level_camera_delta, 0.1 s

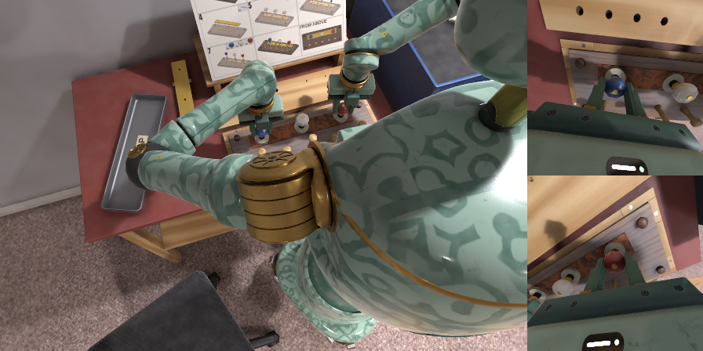R 202 795 532, 0 100 -1, 100 0 -1, 33. L -28 795 466, 0 100 0, 99 0 16, 33. Base. Camera 865, -2 92 38, 100 3 0

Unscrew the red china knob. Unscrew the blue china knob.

R500499502501445501467 L500500500499444500468 B500500500
